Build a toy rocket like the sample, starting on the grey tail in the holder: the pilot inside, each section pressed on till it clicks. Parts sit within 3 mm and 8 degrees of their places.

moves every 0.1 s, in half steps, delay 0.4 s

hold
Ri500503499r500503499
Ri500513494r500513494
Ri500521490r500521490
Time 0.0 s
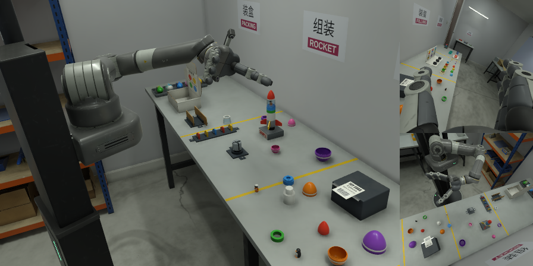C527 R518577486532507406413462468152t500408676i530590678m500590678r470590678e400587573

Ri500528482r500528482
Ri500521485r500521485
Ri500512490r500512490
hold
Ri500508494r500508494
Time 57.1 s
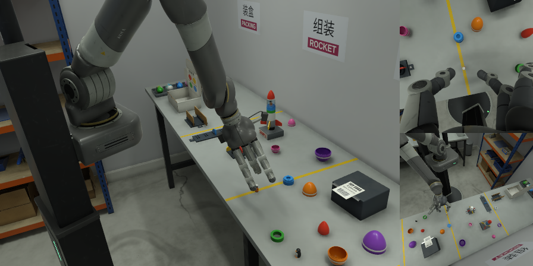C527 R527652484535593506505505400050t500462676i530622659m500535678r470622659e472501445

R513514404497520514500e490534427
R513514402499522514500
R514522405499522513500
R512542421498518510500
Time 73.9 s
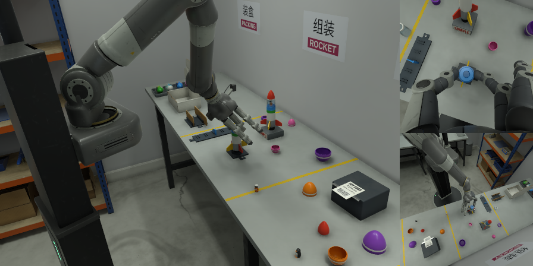C527 R518654557542586529559498420030t500472675i530609669m500525677r470604672e490512482

Ri500497501r500497501
Ri500497501r500496502
hold
Ri500496502
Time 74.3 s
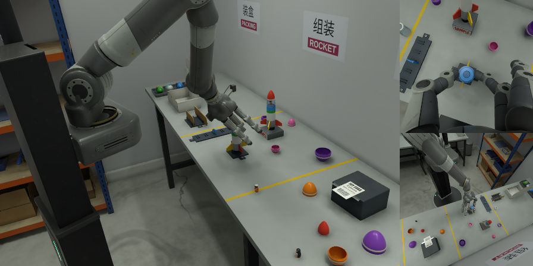C527 R518655557542586529560498420030t500473674i530604673m500526677r470600674e491513482

R501522498i500495502
R501516498
R501510498
R501504498
R500500500
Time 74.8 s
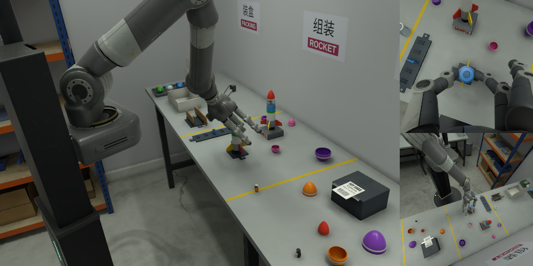C527 R518655557542586529560498420030t500473674i530600674m500526677r470596676e491513482

R500496500
R500494500
R500494500t500528489i500499500m500456478r500499500
Rt500523492i500496502m500463484r500497501
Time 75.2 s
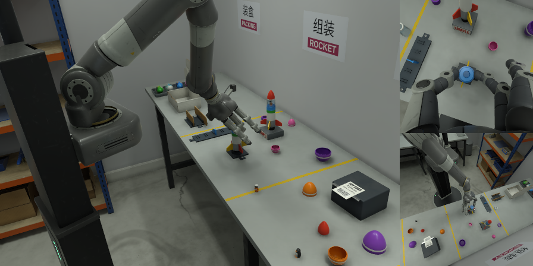C527 R518654556541586529560498420030t500472674i530595676m500525677r470595676e490512482

Rt500518494i500493503m500471489r500495502
Rt500513496i500496502m500478492
Rt500510497i500499500m500483495r500499500
R500504500t500504499i500502499m500494498r500501499
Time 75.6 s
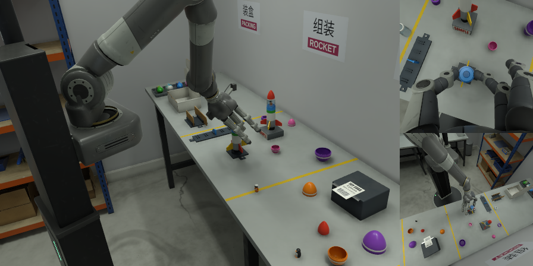C527 R518653556541587529559498420030t500472674i530595676m500525677r470595677e489511482

R500506500t500500499i500503499m500501500r500503499e509512495
R500504500t500498500m500502500
Rt500497500m500502500
Rt500496500m500503500
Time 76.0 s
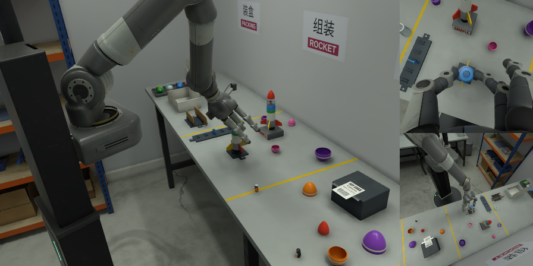C527 R518653556541587529559498420031t500471675i530590678m500526677r470590678e489511482

R500502500t500494500i500516492m500506500r500515492
Rt500494501i500521488r500523487
Rt500497501i500522487r500523486
R500496500t500503501i500521485m500496500r500520485
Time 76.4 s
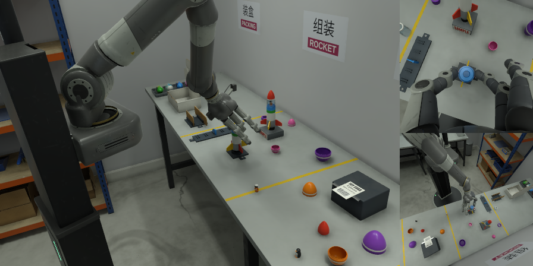C527 R518654556541587529559498420036t500469675i530593677m500528678r470594677e490512482

R500480500t500507500m500493500
R499460497t500508498i500505495m500488497r500505496
R501446481500506500500t500503500i500502498m500498500r500503498
R506446459499512497500t500504500m500496500
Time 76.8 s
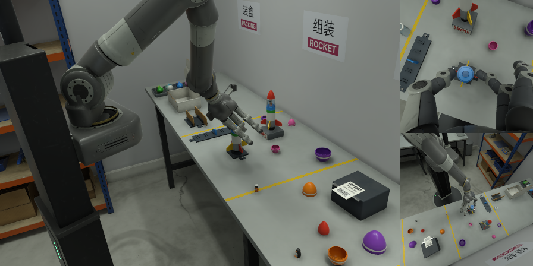C527 R518654556541587529559498420047t500464676i530611668m500534678r470613666e490512482

R510474433499518497500t500503501m500499502
R512510412499524497500t500504501e503502454
R515528403500528496500t500508498i500503498m500489497r500500499
R515528403500528496500t500519493i500499501m500472488r500497502
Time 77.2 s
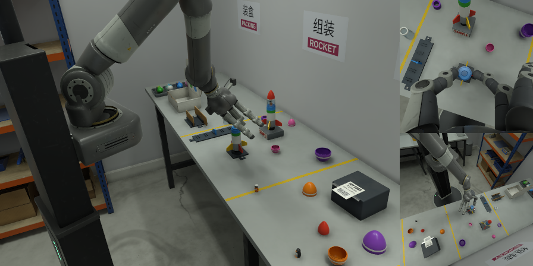C527 R518647555542586528558498418032t500470675i530620661m500525676r470624658e483504481

R513528404500528496500t500501500i500503497m500501500r500503497
R512528406500528496500r500505496e517526453
R513530404498528495500r500509492e517530453
R515528403498528495500i500504496r500505496e513528456
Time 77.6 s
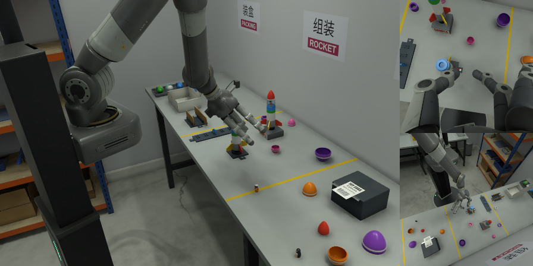C527 R521646537548585520543497410026t500474676i530622660m500523678r470622659e481502472

R513528404500528496500m500502501e510528454
R511530408500528496500e512532455
R512542421498524495500t500499500e522546461
R510554442497518497500e532558468
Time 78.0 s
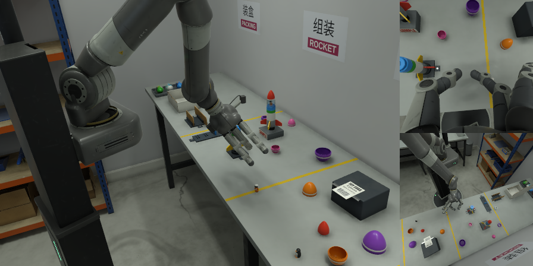C527 R524652515554584509523495403021t500477675i530621660m500521677r470623659e485507462

R504552467499510497500r500502498e532556480
R500540489e525544491
R498522499e514526497
Re506508502
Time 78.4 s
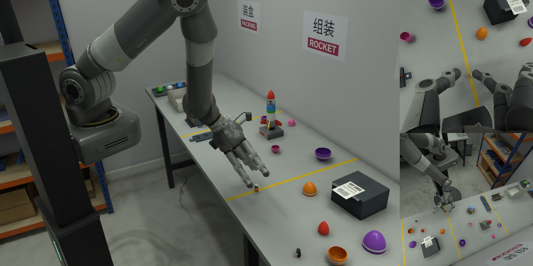C527 R526659495557582498503495400025t500475676i530622660m500524678r470623658e488515452

hold
hold
R500518500
R500536500
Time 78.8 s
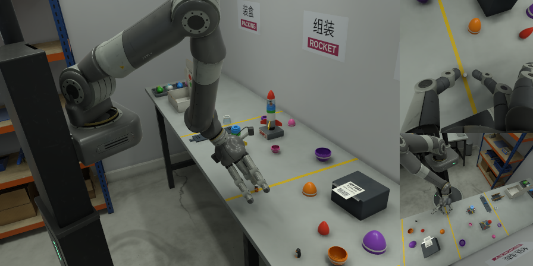C527 R527668491558581495499495400026t500475676i530622660m500523678r470623659e493525448

R500540500
R500534500r500503497
R497520501
R500506500
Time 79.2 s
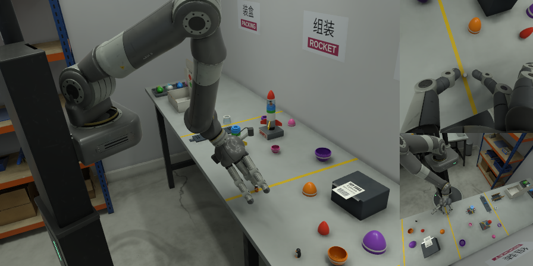C527 R527670491558581495499494400026t500475676i530622660m500523678r470623659e494526449

hold
hold
Rt500504500i500503497m500496500r500502498
Rm500495500
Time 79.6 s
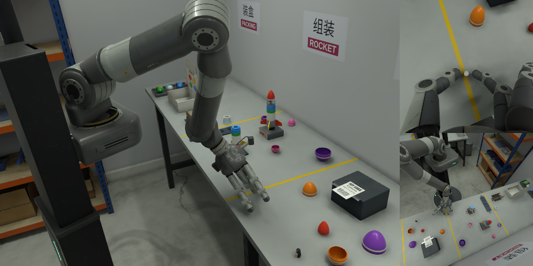C527 R527677491558581495499494400026t500475676i530622660m500523678r470623659e497534448

Rt500505500m500495500
Rt500504500m500495500
Rt500504500m500495500
Rt500504500m500495500
Rt500504500m500495500
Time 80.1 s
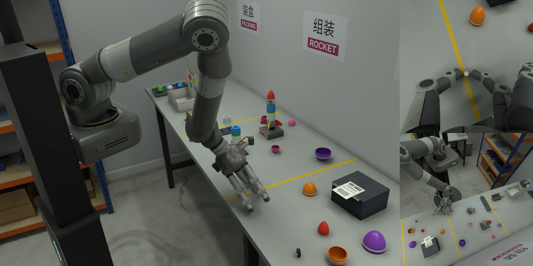C527 R527677491558581495499494400020t500477676i530621660m500520678r470622660e497534448

Rt500501500m500499499
Rt500502499i500502498m500494498r500502498
Rt500504498i500498502m500492496r500497502
R500496500i500495504m500492497r500494504
